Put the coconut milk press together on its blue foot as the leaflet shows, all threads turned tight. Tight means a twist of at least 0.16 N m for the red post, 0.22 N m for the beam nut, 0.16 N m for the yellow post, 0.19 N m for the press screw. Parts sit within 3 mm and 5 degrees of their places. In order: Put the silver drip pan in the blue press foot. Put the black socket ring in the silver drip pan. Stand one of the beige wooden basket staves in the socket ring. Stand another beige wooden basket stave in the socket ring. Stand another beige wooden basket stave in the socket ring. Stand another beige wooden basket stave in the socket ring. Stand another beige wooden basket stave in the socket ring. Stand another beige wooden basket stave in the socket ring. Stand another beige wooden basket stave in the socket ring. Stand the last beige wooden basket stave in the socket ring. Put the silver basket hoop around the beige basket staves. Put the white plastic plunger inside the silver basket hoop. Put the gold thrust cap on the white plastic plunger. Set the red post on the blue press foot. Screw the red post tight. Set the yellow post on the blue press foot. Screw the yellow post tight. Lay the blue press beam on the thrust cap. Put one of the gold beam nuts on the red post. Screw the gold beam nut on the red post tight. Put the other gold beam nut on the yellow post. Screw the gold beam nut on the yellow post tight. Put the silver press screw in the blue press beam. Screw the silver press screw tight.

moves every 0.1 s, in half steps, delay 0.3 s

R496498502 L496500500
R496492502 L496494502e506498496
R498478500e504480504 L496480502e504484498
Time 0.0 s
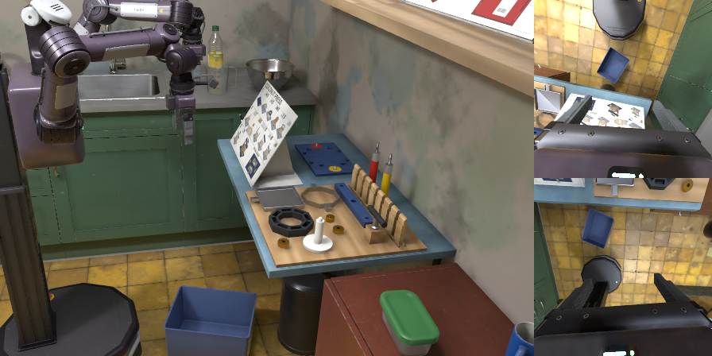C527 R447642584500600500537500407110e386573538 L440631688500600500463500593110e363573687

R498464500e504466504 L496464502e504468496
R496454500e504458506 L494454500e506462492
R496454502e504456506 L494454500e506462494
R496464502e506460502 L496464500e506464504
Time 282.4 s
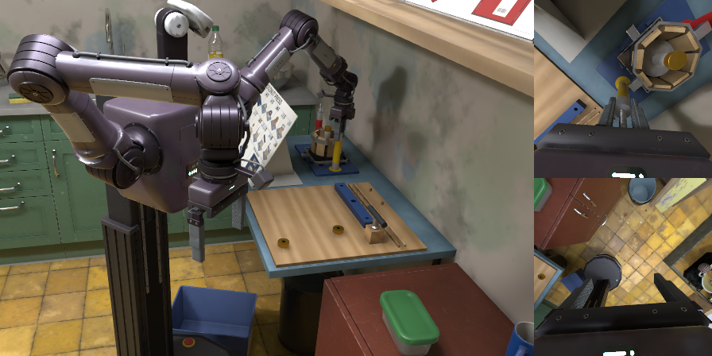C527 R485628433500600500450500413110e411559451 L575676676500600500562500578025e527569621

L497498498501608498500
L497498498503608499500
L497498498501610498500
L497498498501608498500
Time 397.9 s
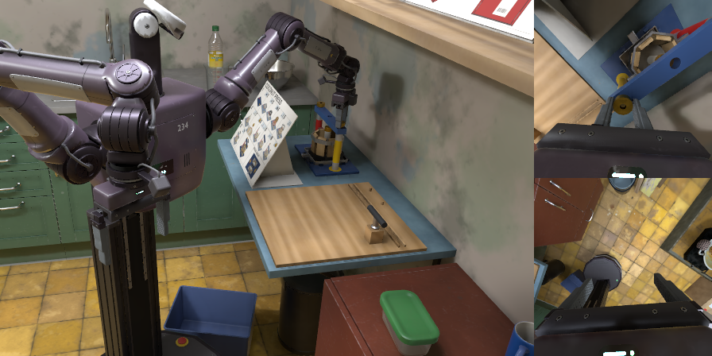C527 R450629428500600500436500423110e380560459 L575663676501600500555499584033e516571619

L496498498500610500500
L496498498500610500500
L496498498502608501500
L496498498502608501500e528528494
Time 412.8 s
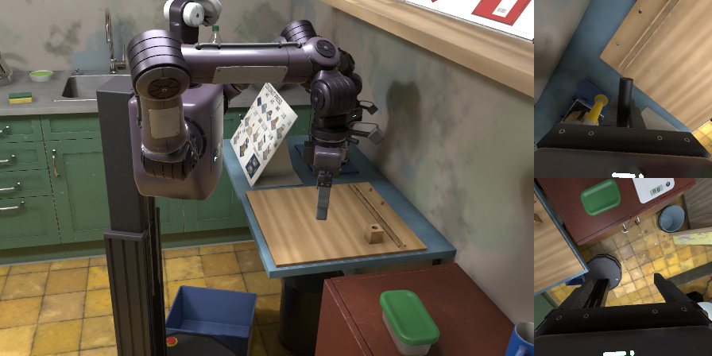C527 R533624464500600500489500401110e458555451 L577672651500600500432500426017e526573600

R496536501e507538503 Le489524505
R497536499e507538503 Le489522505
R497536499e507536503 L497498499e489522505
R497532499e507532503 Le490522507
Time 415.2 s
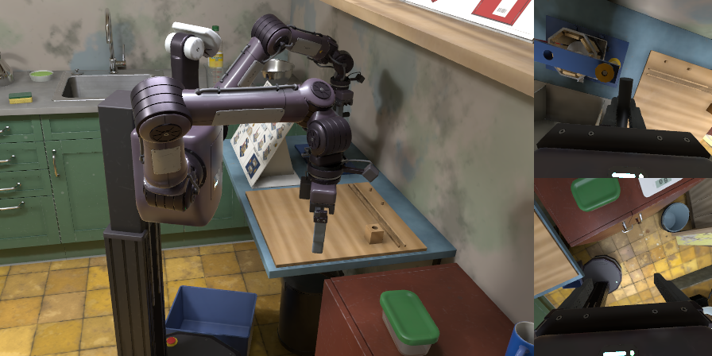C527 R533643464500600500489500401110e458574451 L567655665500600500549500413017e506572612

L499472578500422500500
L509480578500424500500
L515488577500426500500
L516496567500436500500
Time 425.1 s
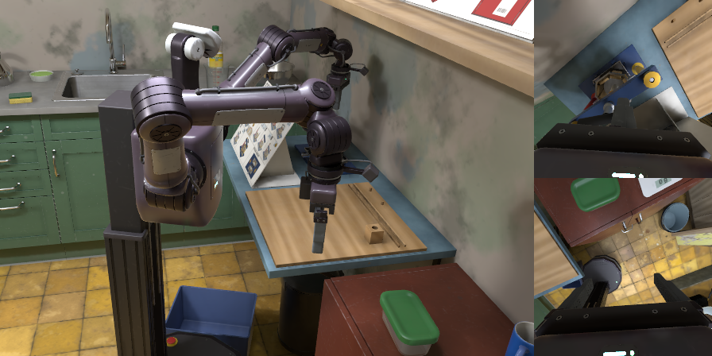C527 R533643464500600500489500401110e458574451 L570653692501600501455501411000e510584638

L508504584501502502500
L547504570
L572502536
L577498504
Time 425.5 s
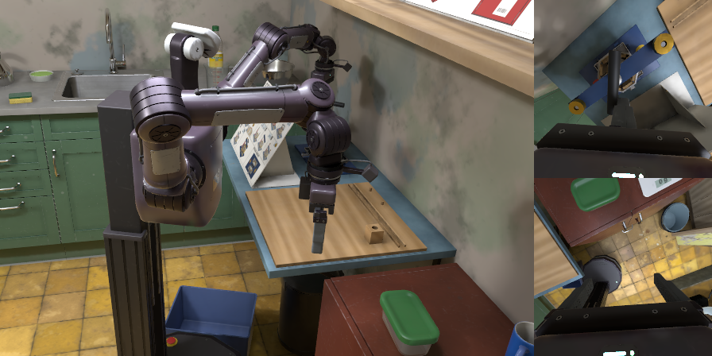C527 R533643464500600500489500401110e458574451 L559653705501600500454500411000e506583641

L549496491
L516496492
hold
hold
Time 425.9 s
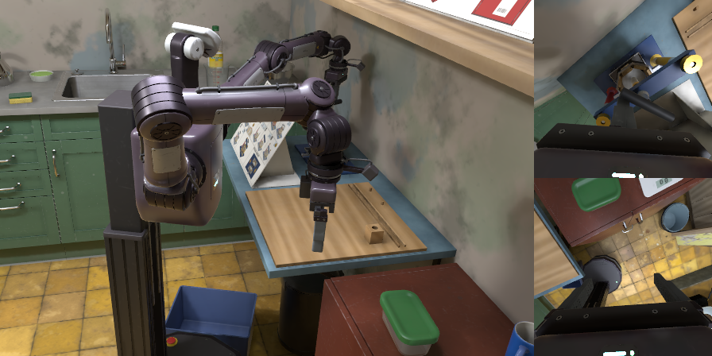C527 R534642465500600500489500401110e458574451 L574654712500600500453500412000e508598656

hold
hold
hold
hold
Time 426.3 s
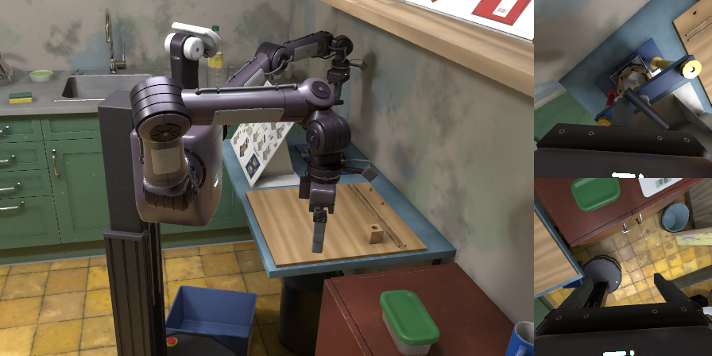C527 R533642464500600500489500401110e458574451 L575654711500600500453500412000e509599656

hold
hold
L516498463
L530500427500502500500
L508500411
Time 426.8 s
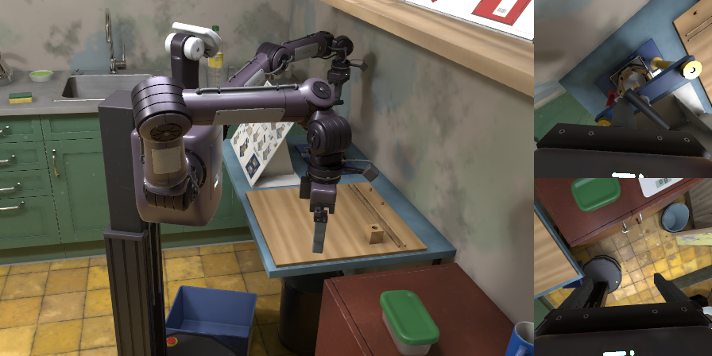C527 R533643464500600500489500401110e458574451 L575654711500600500453500412000e509599656

L468498416500502500500
L432498445
L410498481
L415500523
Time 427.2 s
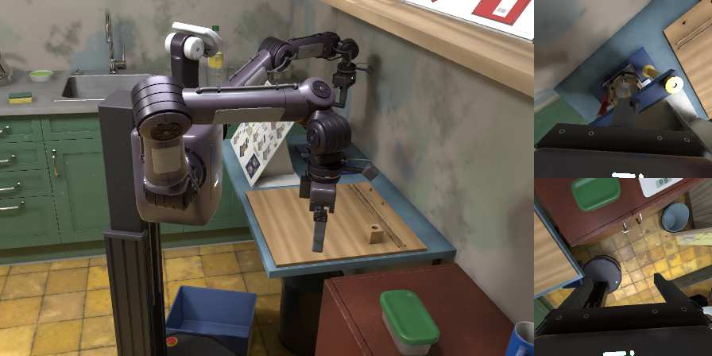C527 R534643465500600500489500401110e458574451 L579654699500600500452500412000e511592647

L436502559498502501500
L474504580
L512506583e480548593
L549504563500502500500e491566588
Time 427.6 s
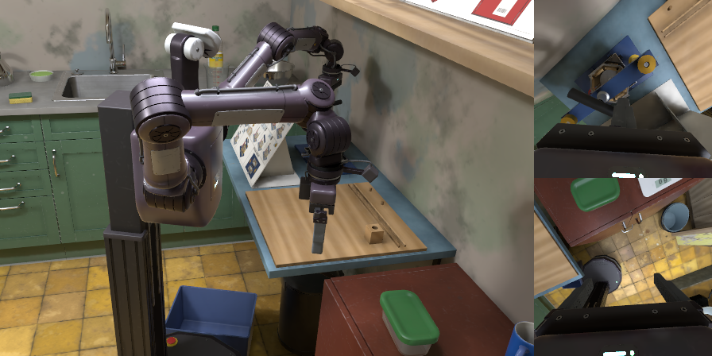C527 R533643464500600500489500401110e458574451 L563654694501600501452501412000e509581634

L575500534
L578498491
L569498452
L542496422
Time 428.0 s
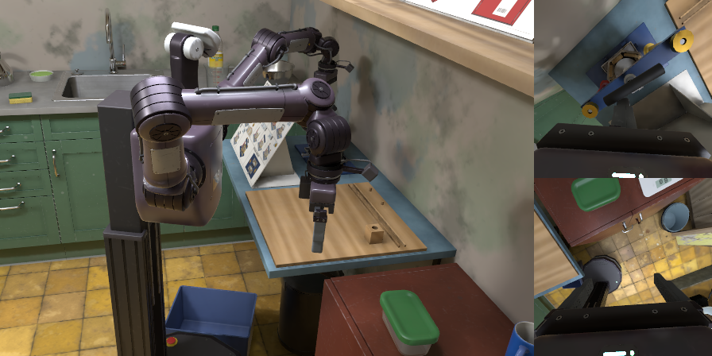C527 R533642465500600500489500401110e458574451 L564655711500600499450500413000e506591652

L503496411502502499500
L459496424
L427498448
L413500488
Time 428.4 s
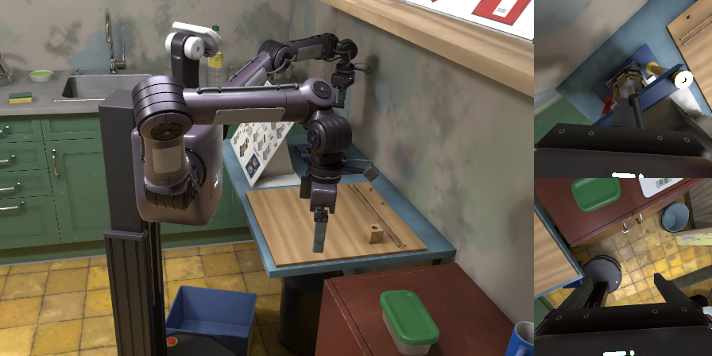C527 R534643465500600500489500401110e458574451 L579656703500600500450500413000e511595651

L417500527
L443502562498502501500
L476504583
L517506580
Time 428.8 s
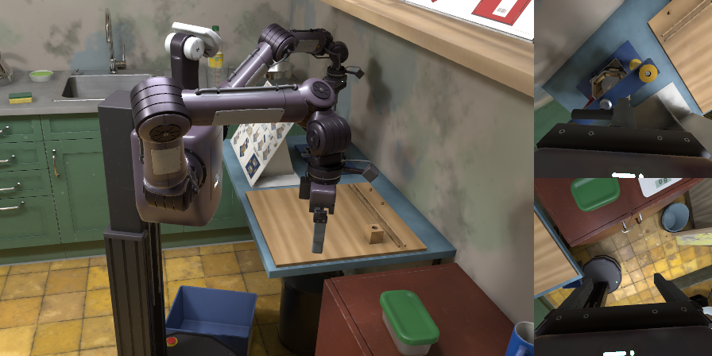C527 R533643464500600500489500401110e458574451 L567655692501600501450501414000e510581633

L554504563501502502500
L575500527
L580498490
L560496460501498497500
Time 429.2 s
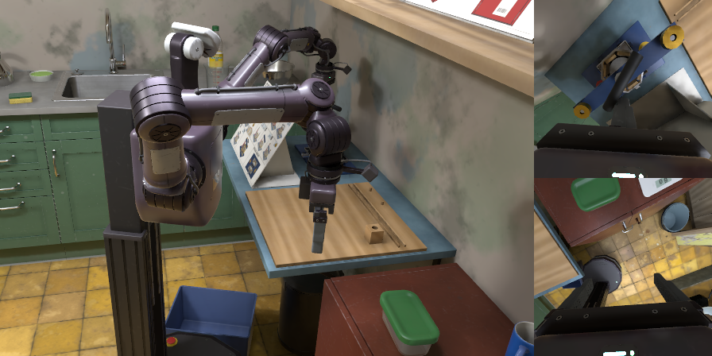C527 R533642464500600500489500401110e458574451 L561656708500600500449500414000e507587647

L535496448
L513496455
L500494471
L498486489
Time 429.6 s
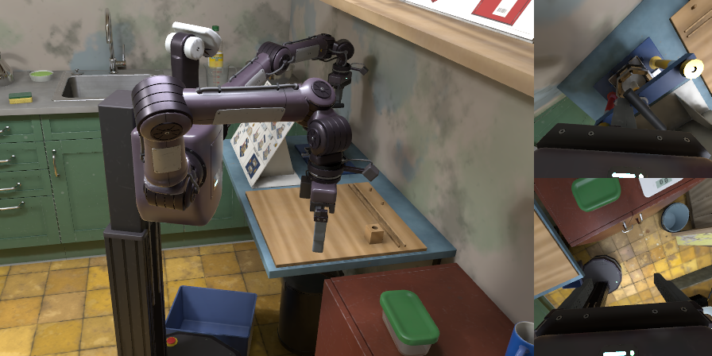C527 R534643465500600500489500401110e458574451 L577657709500600500449500414000e510599654

L496476501
L484468501
L473462496
L460470493
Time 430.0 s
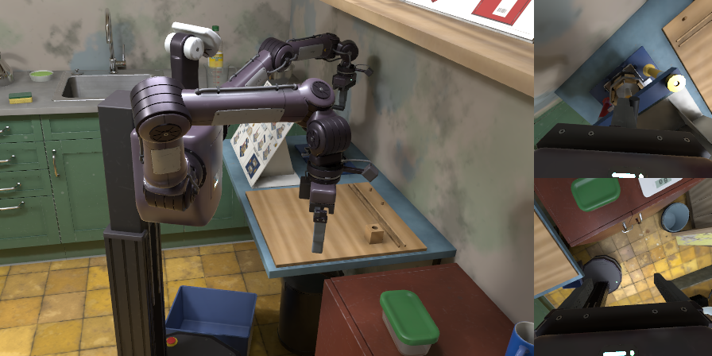C527 R533642464500600500489500401110e458574451 L579655702501600500449501414000e511595650

L450486493
L461496495
L479500497
hold
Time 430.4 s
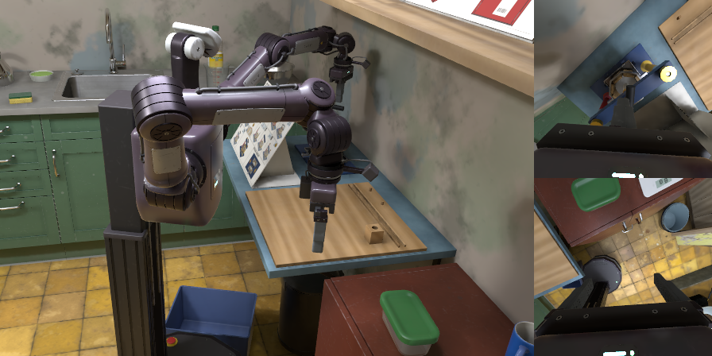C527 R533643464500600500489500401110e458574451 L574649703501600500449500414000e507590649

hold
hold
hold
hold
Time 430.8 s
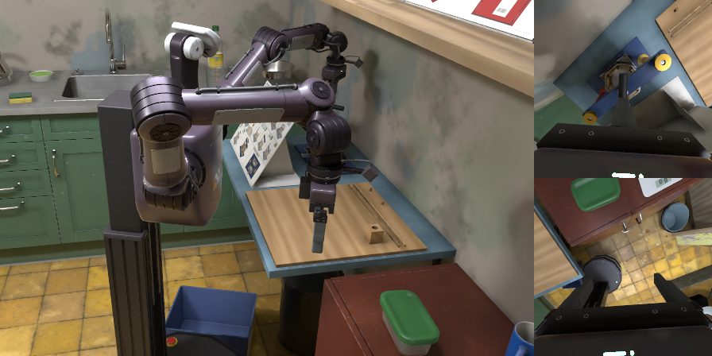C527 R533643464500600500489500401110e458574451 L569649702501600500449501414000e506586647

L496498498
hold
L496498498
hold
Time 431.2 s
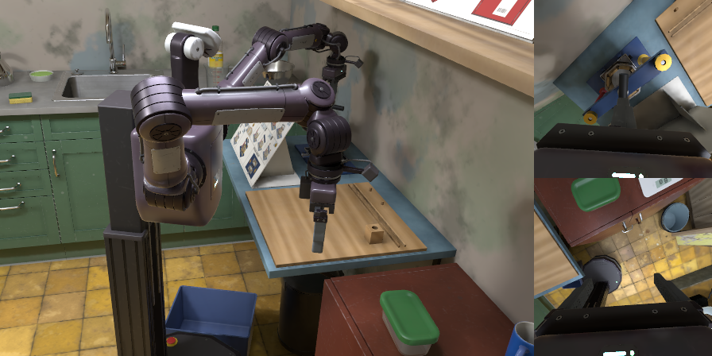C527 R533642464500600500489500401110e458574451 L569649702501600500449500414000e506586647

hold
L496498498500500500534
hold
hold
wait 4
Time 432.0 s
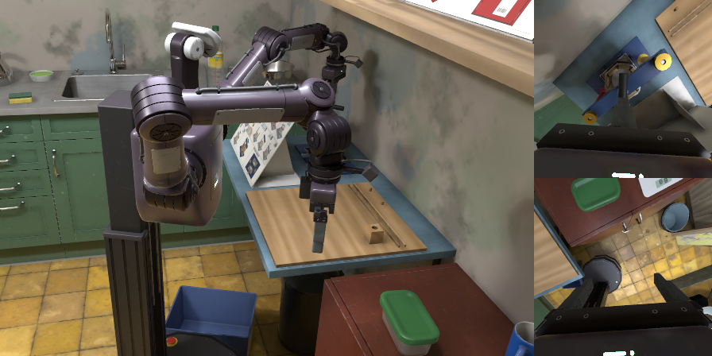C527 R533643464500600500489500401110e458574451 L569649702501600500449500414000e506586647

hold
L496502498
L496522498500498500500
L496544498500496500500
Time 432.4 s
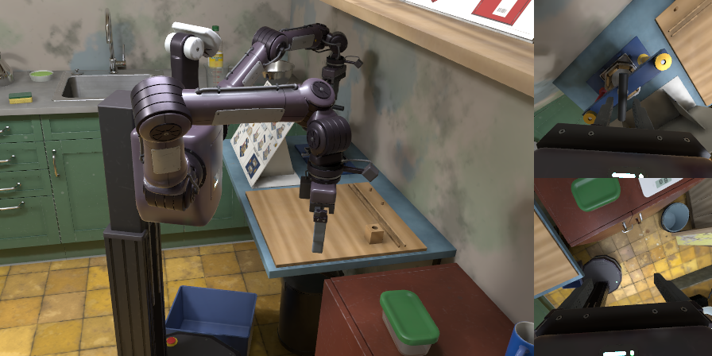C527 R533643464500600500489500401110e458574451 L569649702501600500449500414034e506586647

L499550498500494500500
L499544498500494500500
L496526498
hold
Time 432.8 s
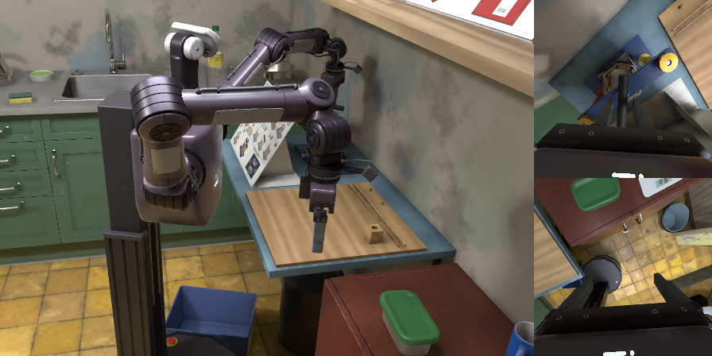C527 R533642464500600500489500401110e458574451 L569656702500600500450500413034e508587646

L496496498
hold
hold
hold
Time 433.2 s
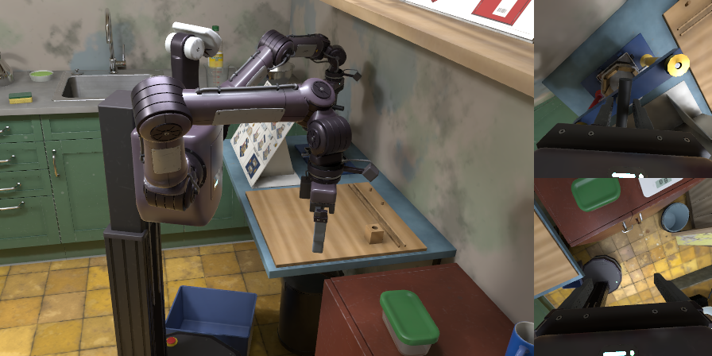C527 R533642464500600500489500401110e458574451 L569661702500600500452500412034e510588644

L499498498
hold
hold
L498498497500500500466
hold
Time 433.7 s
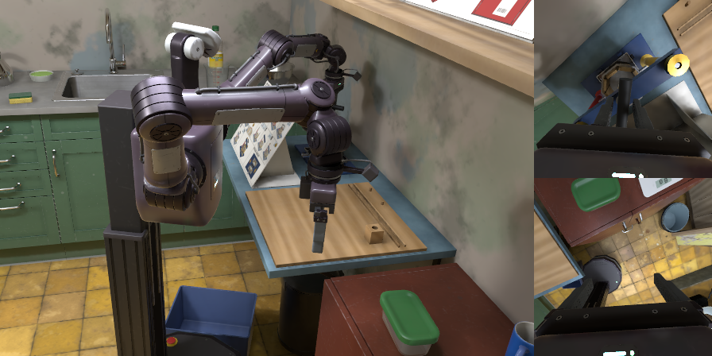C527 R533643464500600500489500401110e458574451 L569661702500600500452500412034e510589644

hold
hold
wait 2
L496496498502504499500
L496498498502530499500
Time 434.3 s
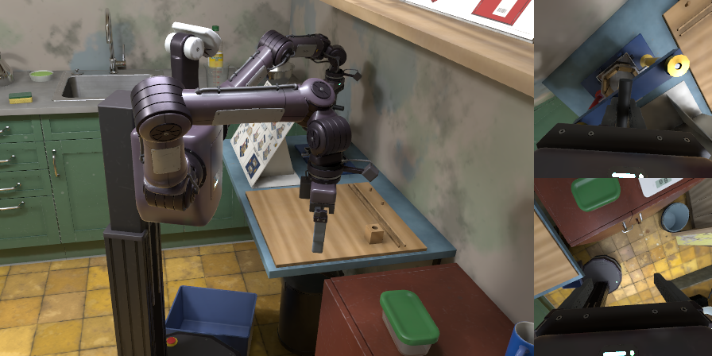C527 R533643464500600500489500401110e458574451 L569661702500600500452500412018e510589645

L496498498500554500500
L497498499500562500500
L497498499502560499500
L497498499502556499500
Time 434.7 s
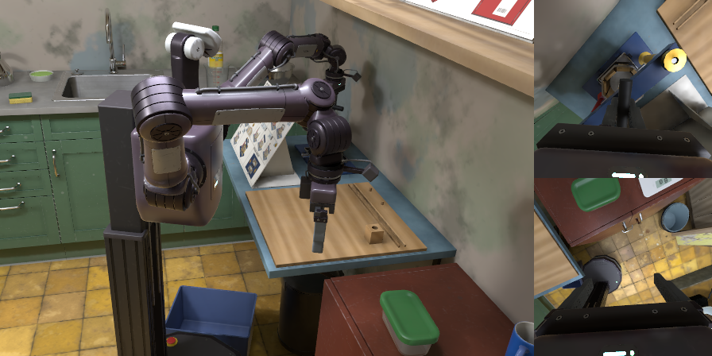C527 R533643464500600500489500401110e458574451 L569661702500600500439500421017e511589644

L499498498500556500500e504510502
L499498498502558499500
L497498499502554499500e503504501
L499496498500534500500
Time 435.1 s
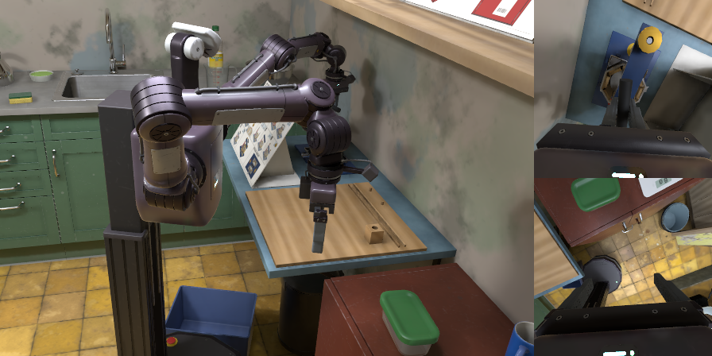C527 R533642464500600500489500401110e458574451 L569661702500600500411500455017e512592646

hold
hold
hold
L499496498502506499540
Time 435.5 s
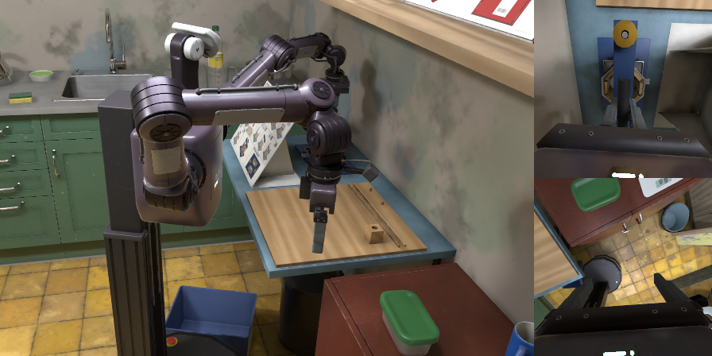C527 R533643464500600500489500401110e458574451 L569661702500600500402500482018e512593647

L499496498502506499540
L499496498500506500540
L499496498500506500540
L496498498500504500532
L496498498
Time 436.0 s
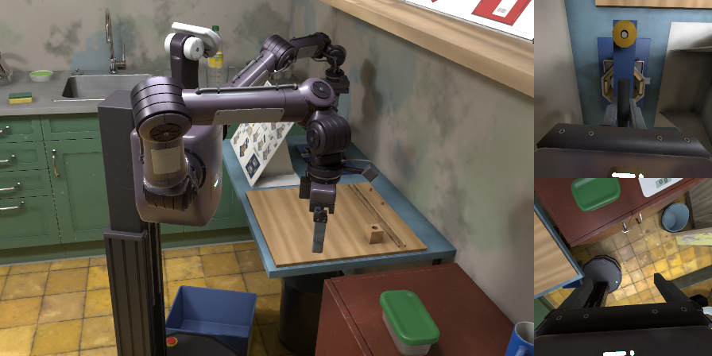C527 R533643464500600500489500401110e458574451 L569661702500600500402500483018e512593646

hold
hold
L496494498
L496470498
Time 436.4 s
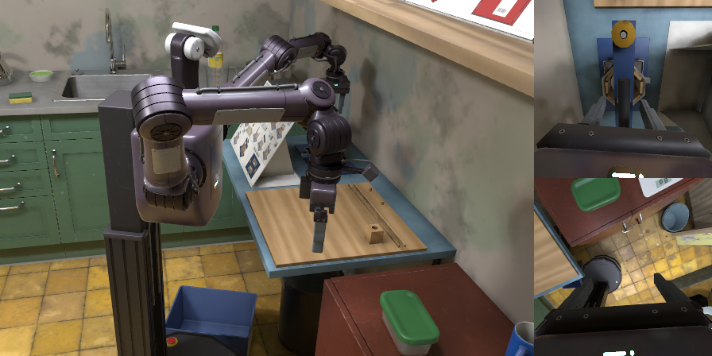C527 R533643465500600500489500401110e458574451 L569661702500600500401500485060e512593647

L498446497
L494440492
L492446481
L491456453e493458461
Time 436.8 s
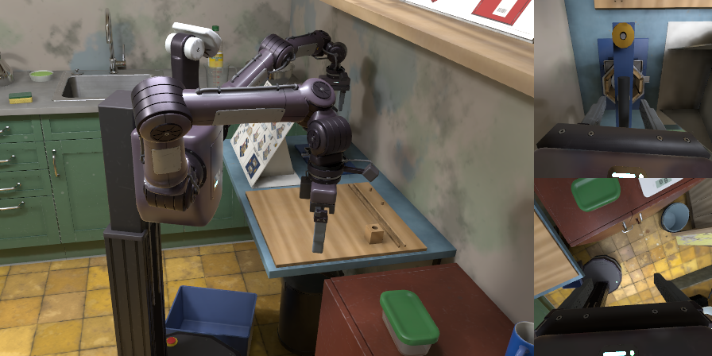C527 R534643464500600500489500401110e458574451 L569656703500600500401500486060e511592648

L487466427e501442425
L481472402e503438397
L474482392e497444384
L472490396
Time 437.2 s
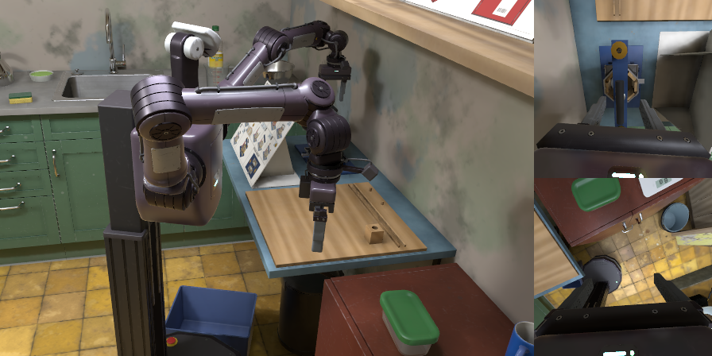C527 R533642465500600500489500401110e458574451 L568646696500600500401500485060e507586645

L472500408
L478512435
L487520463
L493514483
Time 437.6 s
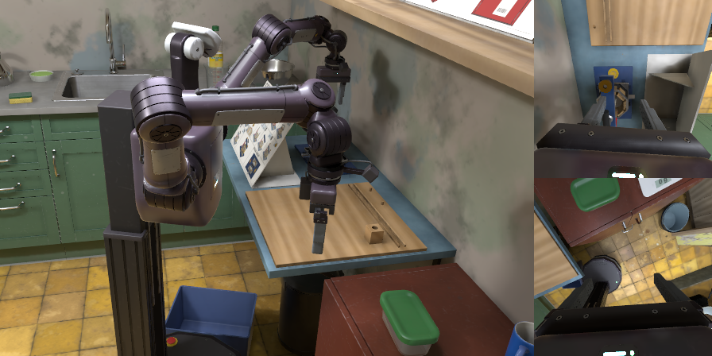C527 R533643464500600500489500401110e458574451 L563643673501600500401501485060e506573620

hold
hold
hold
hold
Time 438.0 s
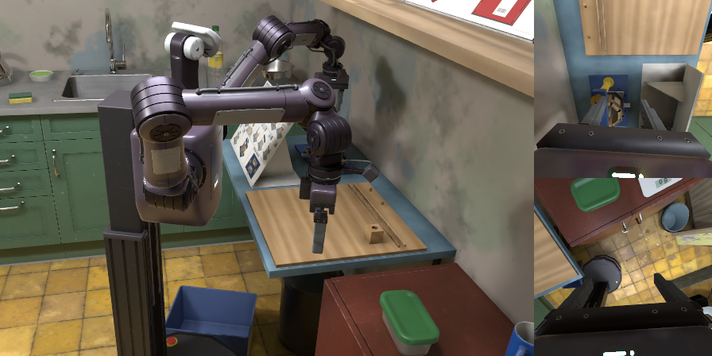C527 R533643464500600500489500401110e458574451 L561646665500600500401500485060e507572609

hold
hold
hold
L497500499
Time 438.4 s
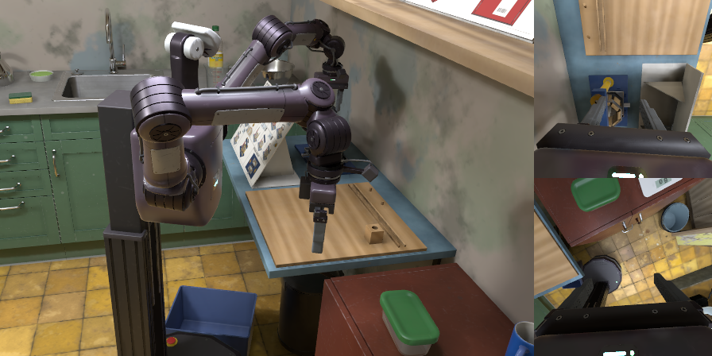C527 R533643464500600500489500401110e458574451 L561646666500600500401500485060e507572609

hold
hold
hold
hold
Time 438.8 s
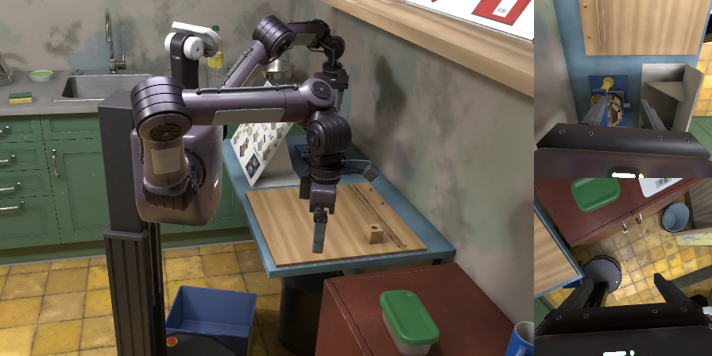C527 R533643464500600500489500401110e458574451 L561646666500600500401500485060e507572609

hold
hold
hold
hold
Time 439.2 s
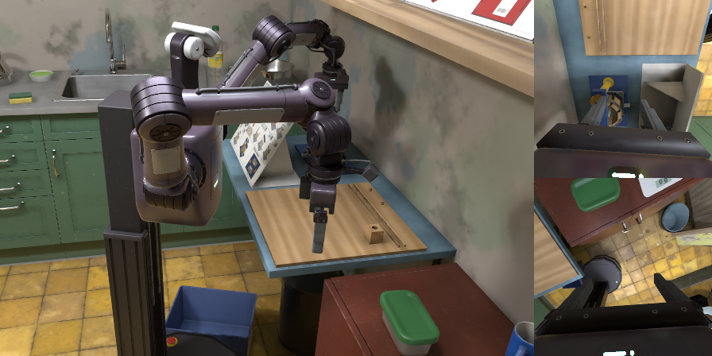C527 R533643464500600500489500401110e458574451 L561646666500600500401500485060e507572609

done
